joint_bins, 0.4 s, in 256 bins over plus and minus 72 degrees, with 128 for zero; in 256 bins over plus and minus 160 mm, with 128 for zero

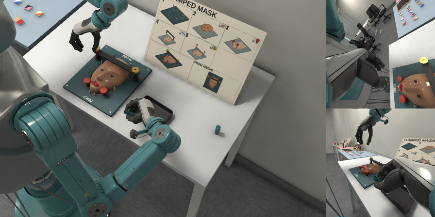R joints -1 22 18 116 89 -92 -19, 330 -202 111, -27 64 -72, 75 61 27, 9, tips 15 35 123, 24 59 125, 6 60 124. L joints 113 2 -112 83 -48 105 23, 366 53 209, -11 -4 -99, 67 -74 -4, 31, tips 15 -24 124, 24 -70 125, 6 -70 126. Torso joints 349. Base. Camera -46 -733 1154, 38 38 -84, 72 -69 2

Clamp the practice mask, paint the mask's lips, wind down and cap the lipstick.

128 129 144 90 148 123 142 0 128 128 128 127 127 127 128 128 128 128 128 128 128 128 128 128 84 128 128 128 128 128 128 128 128 128 129 128 128 128
